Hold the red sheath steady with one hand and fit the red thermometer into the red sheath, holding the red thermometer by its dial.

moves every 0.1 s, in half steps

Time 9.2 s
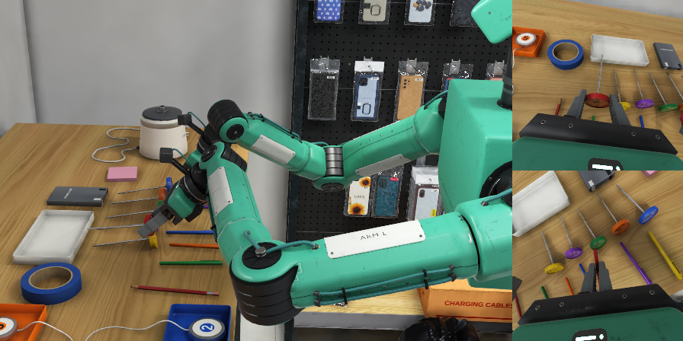C523 R457666601454588510536508593007e549666642 L445661554427567510514501599043e505632460

R433464472477520505500 L565444481496530503500
R431470471474522506500 L573450479496534503500
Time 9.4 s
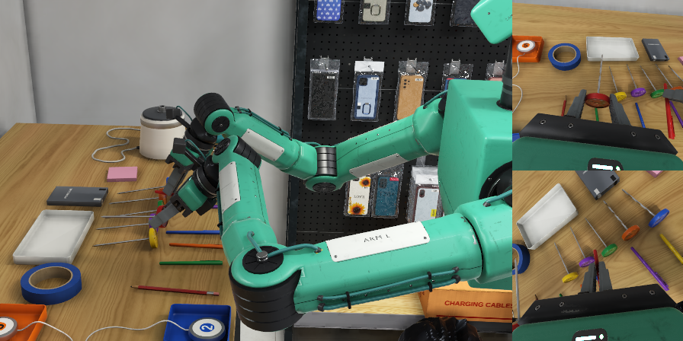C523 R451663598453588507541515590007e544664637 L451657553427567515523502597043e506630453

R433472472474522506500 L577452481496534503500
R431472471474522506500 L579452481496534503500
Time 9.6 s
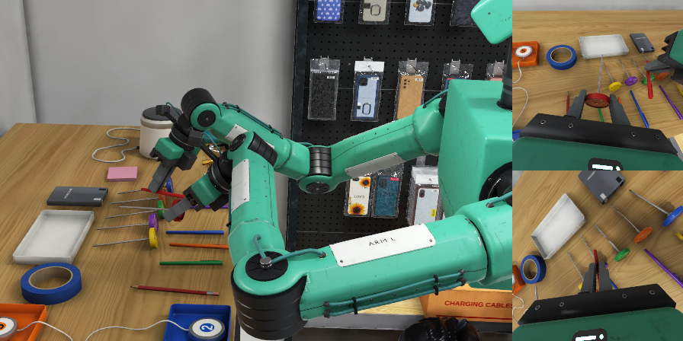C523 R441660595452588500550527582007e539662632 L461650550430566526538504592043e506628446

R432472474476522507500 L579454481496534503500
R442476477479518505500 L575458484496534503500e511476447
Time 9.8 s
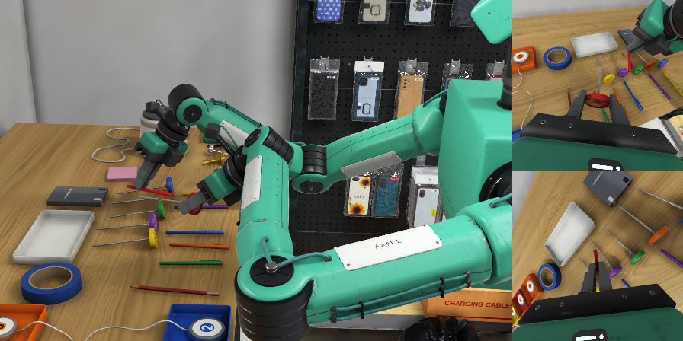C523 R434657592450586496556535575007e535659626 L470646548433566534550506587043e507626440

R453482481482514504500 L565462490496532503500e510476453
R472488489489510503500 L529482505499522502500
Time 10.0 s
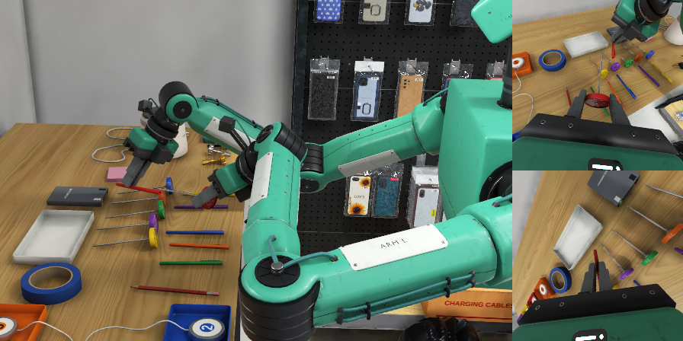C523 R429656590449586494559540570007e532657623 L476642547436566540559508580043e508622435

R490496497496504503500 L494504519500510500500
L483510518
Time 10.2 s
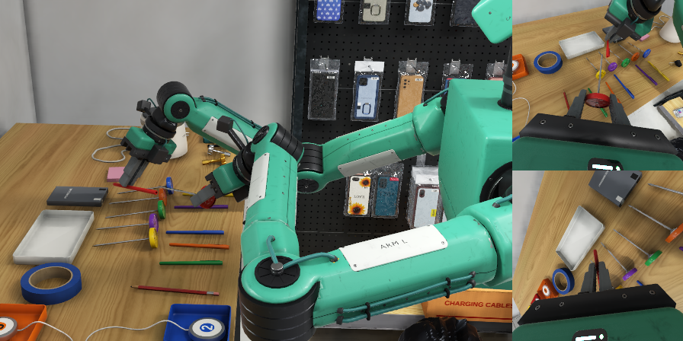C523 R428655590448585493559541569007e531657622 L474643550437566542561508579043e508623435

R501498503 L492504510
R503496499
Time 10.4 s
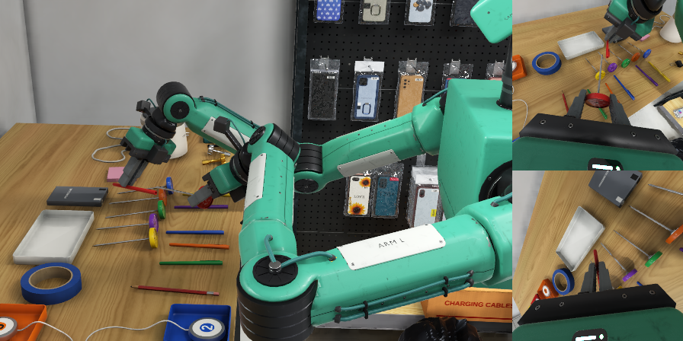C523 R428655590448585493559541569007e532657622 L473644550437566542561508579043e508623436

L503498499
hold
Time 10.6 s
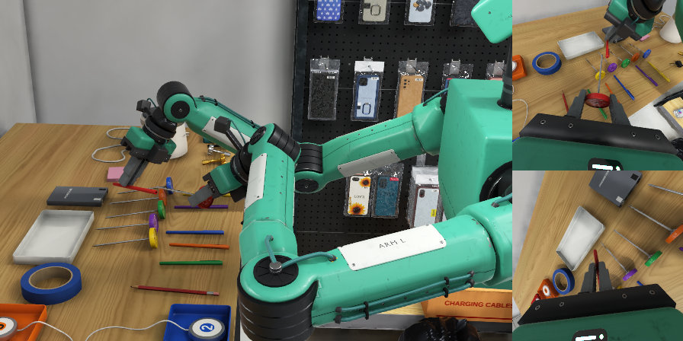C523 R428655590448585493559541569007e531657622 L473644550437566542561508579043e508623436

hold
hold
hold
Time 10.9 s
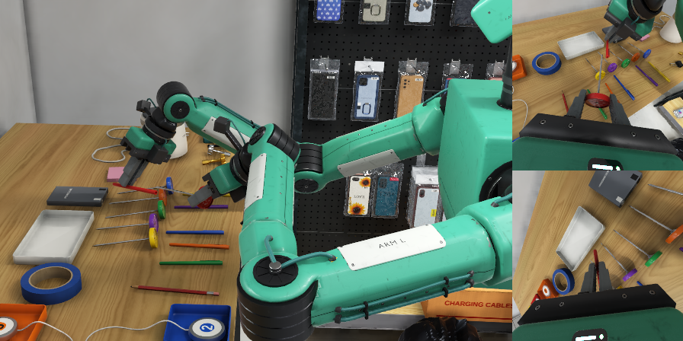C523 R428655590448585493559541569007e531657622 L473644550437566542561508579043e508623436

L506506506
L508514514498502499500
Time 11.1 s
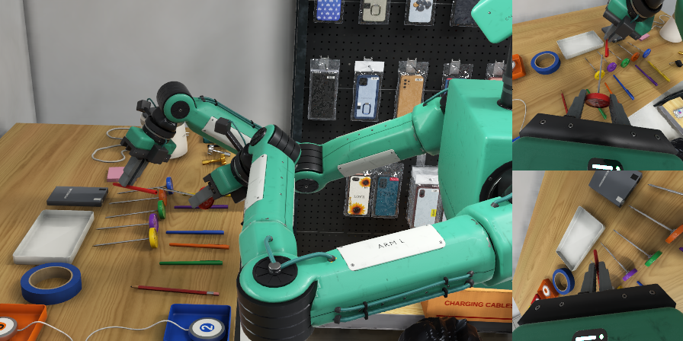C523 R428655590448585493559541569007e531657622 L473645551438566542561508579043e508624437

L509518516
L508516514498500499500
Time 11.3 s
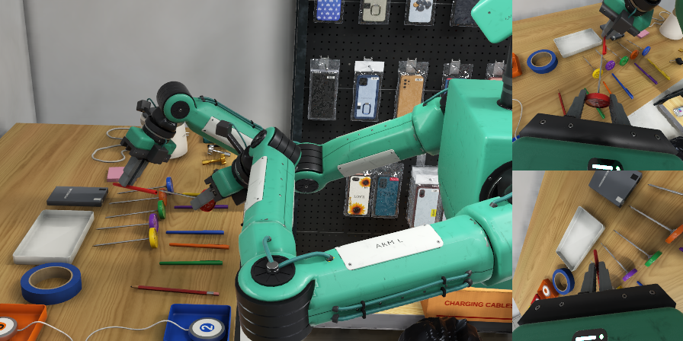C523 R428655590448585493559541569007e531657622 L474647553438567542561508579043e508625439

L504510509
hold
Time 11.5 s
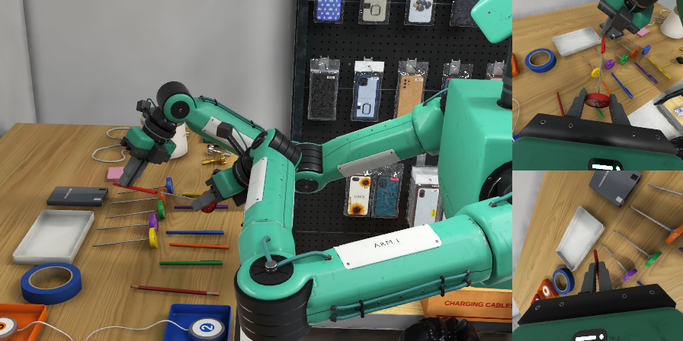C523 R428655590448585493559541569007e531657622 L474648554438567541561508579043e507625440

L500498500
L500498500
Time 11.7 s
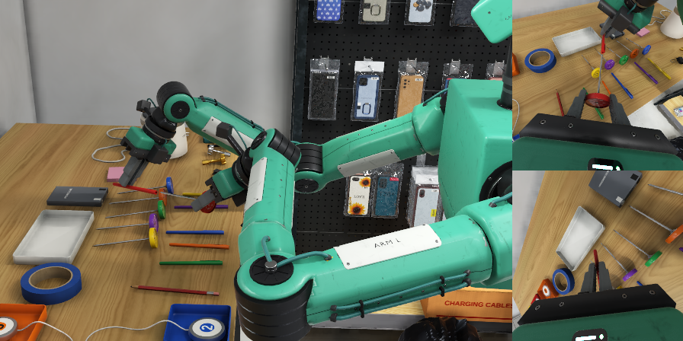C523 R428655590448585493559541569007e531657622 L474648554438567541561508579043e507625440

hold
hold
hold
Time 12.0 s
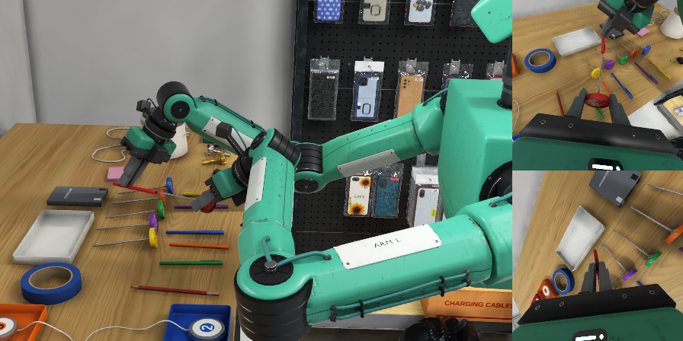C523 R428655590448585493559541569007e531657622 L474648554438567541561508579043e507625440

L497500505499500497500
L492500510
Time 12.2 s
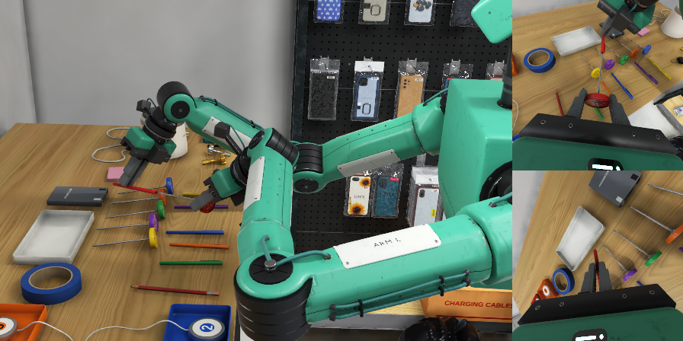C523 R428655590448585493559541569007e531657622 L473649555439568541561508579043e507625441

L492500510
L495502504
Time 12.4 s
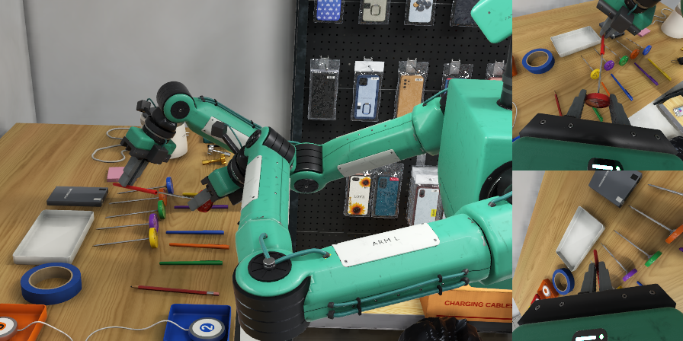C523 R428655590448585493559541569007e531657622 L472649556439568541561508579043e507625442

L496502503
L496502503
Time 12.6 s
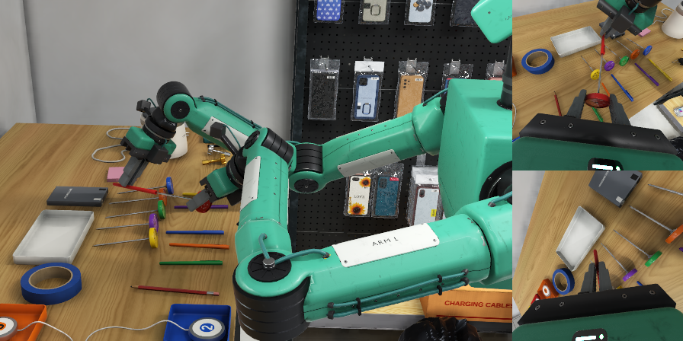C523 R428655590448585493559541569007e531657622 L472649556439568541561508579043e507626442

L494500506
L492498507
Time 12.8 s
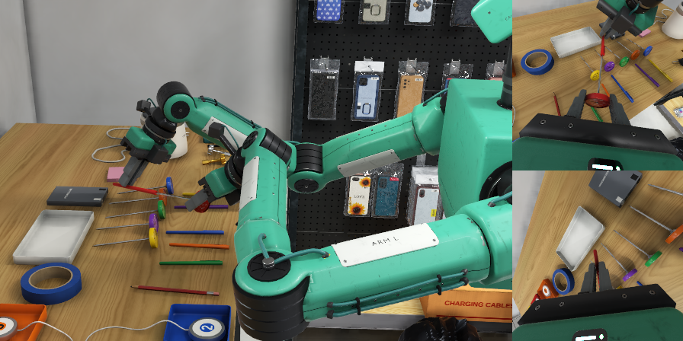C523 R428655590448585493559541569007e532657622 L470650557439568541561508579043e507626443

hold
hold
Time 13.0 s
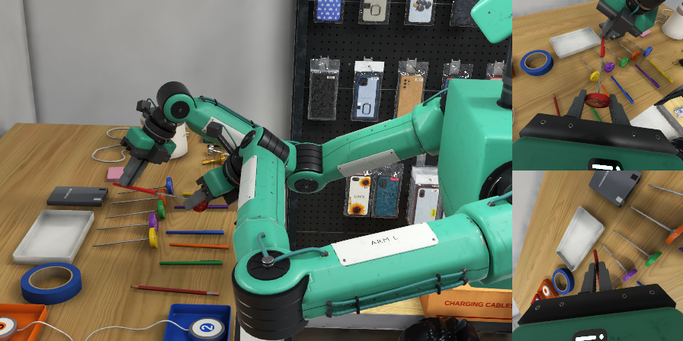C523 R428655590448585493559541569007e532657622 L470650558439568541561508579043e507626443

hold
L483500514
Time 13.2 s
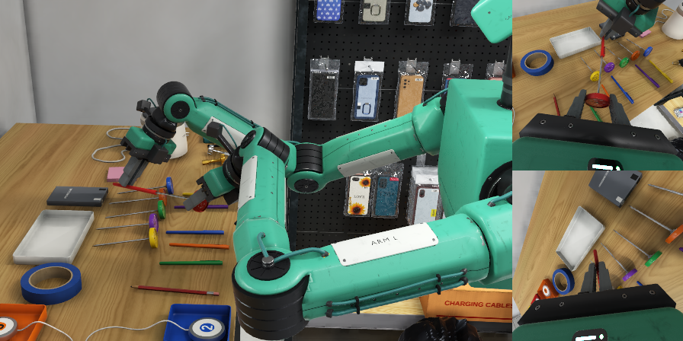C523 R428655590448585493559541569007e531657622 L469649558439568541561508579043e507626443

L465504526
L458506534
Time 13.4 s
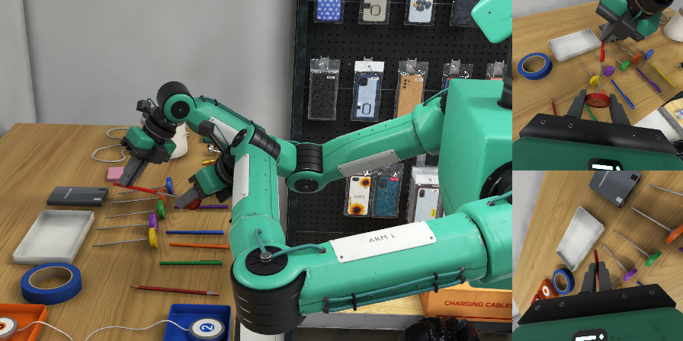C523 R428655590448585494559541569007e531657622 L466650560439568541561508579043e506626447

L455506537e493498537
L455506537e493496542
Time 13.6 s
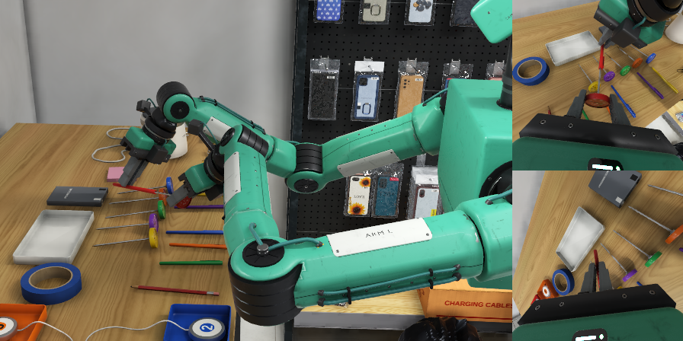C523 R428655590448585494559541569007e531657622 L459651565439568541561508579043e505626451

L456506535501502503500
L457504533
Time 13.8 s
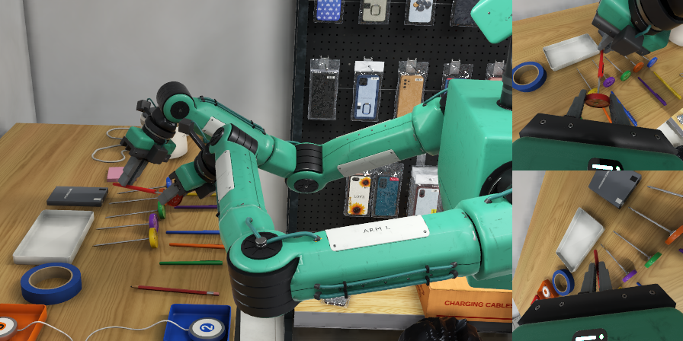C523 R428655590448585494559541569007e531657622 L454652569439568541561508579043e505625455

R506496494498500499500 L460504531
L468502526
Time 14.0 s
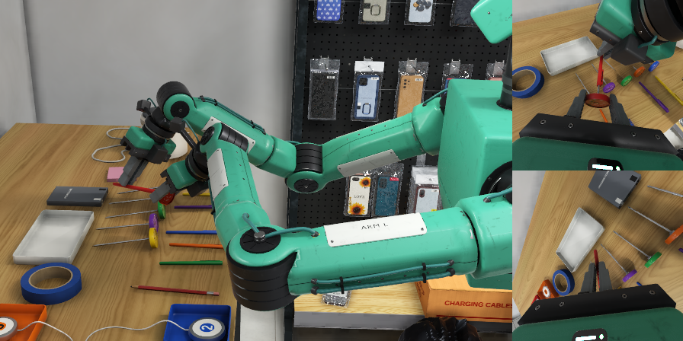C523 R428655590448585494559541569007e531657622 L450653572439568541561508579043e504625459

L476502519
L483500514
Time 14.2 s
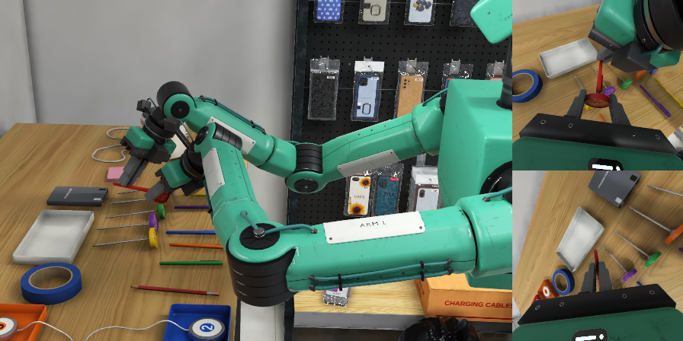C523 R428655590448585494559542569007e531657622 L448653574439568541561508579043e504625462

L487500511
hold
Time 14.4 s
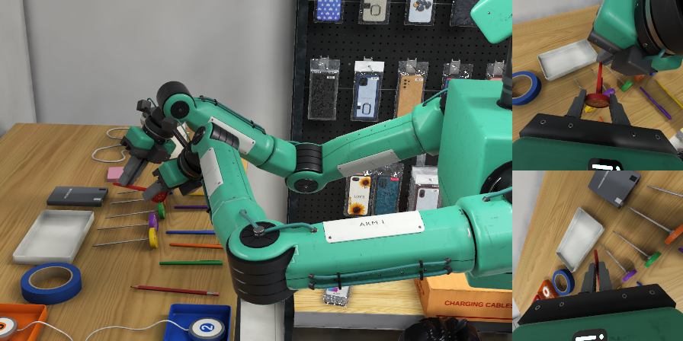C523 R428655591448585494560542569007e532657622 L446654575439568541562508578043e504625463

hold
hold
R504496493500498500528 L503496499
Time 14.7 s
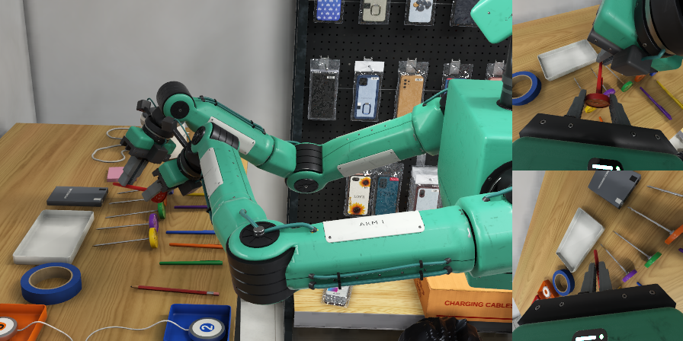C523 R428655590448585494559541569007e531657622 L447653575439568541561508579043e504625463

R507494492
R518478496 L504498500
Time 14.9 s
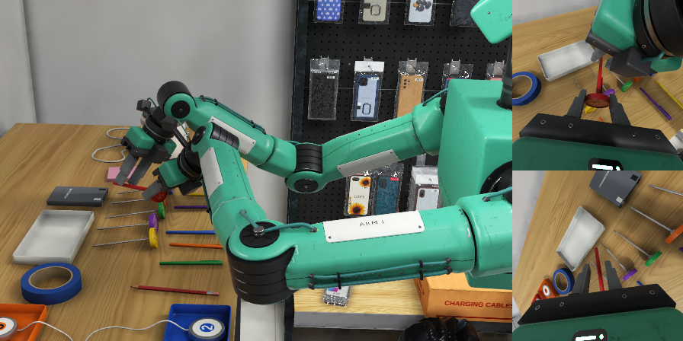C523 R429655590448585493559541569035e531657622 L446653575439568541562508578043e504625463

R528460504 L503500495500498500500
R538442514e497488510 L499506481503486499500
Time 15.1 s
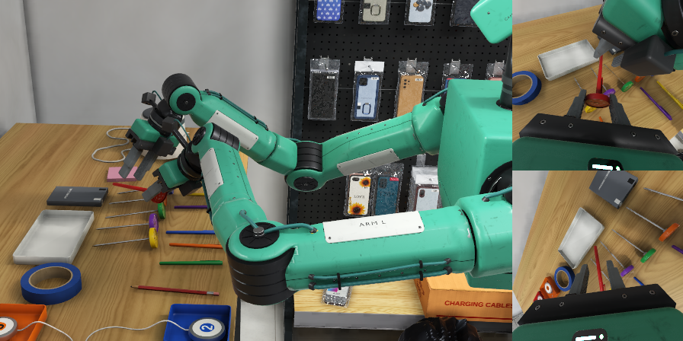C523 R431651590448585494559541569035e532656623 L447654575439568541561508579043e504626463

R543434526e500488516 L493516467505472498500
R543438542 L493522459505466498500
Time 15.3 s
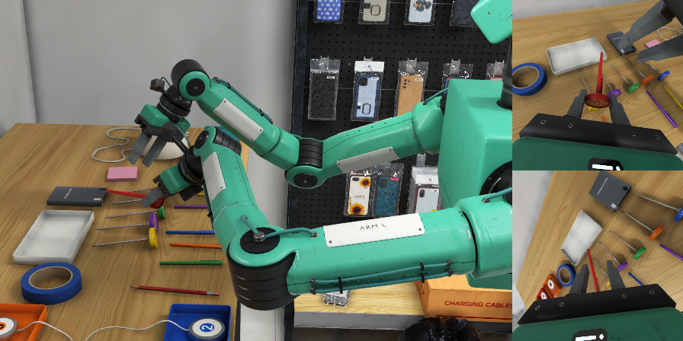C523 R437642594448585493559542569035e532655625 L445656570434567534550505586043e504627462

R538450551 L491522458503466499500
R525470534 L491522458503466499500
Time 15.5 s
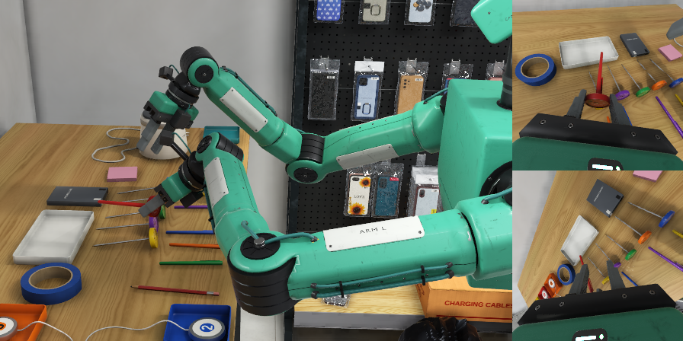C523 R440637600448585493559542569035e533653629 L444659566431567526539504592043e505629462

L493522459503466499500
L494526458504466497500
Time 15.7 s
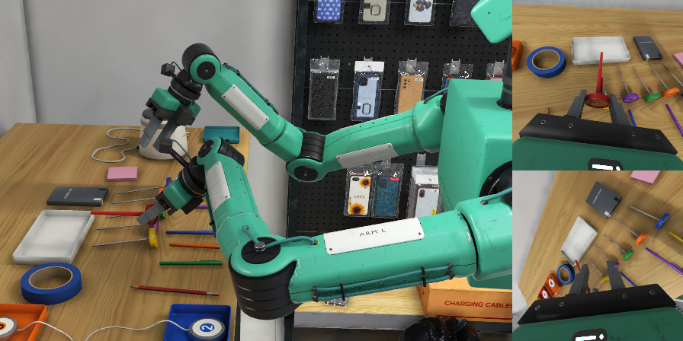C523 R441637600448585493559542569035e533653630 L443662562428567518526503596043e505631462

L493534459505466498500
L493548467504472500500
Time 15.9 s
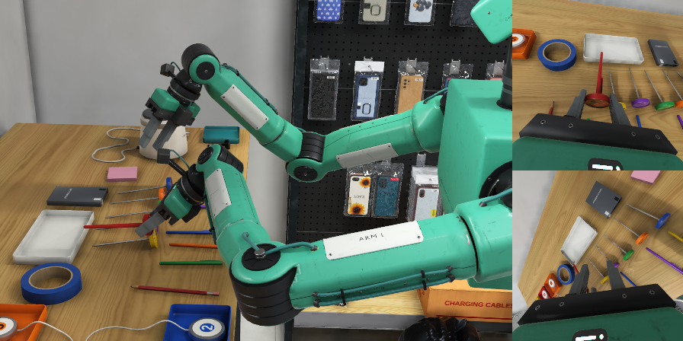C523 R441637600448585493559542569035e533653630 L442666558427568510514500599043e506634462

L497560476502480501500e507528508
L501556487500490500500e502508505
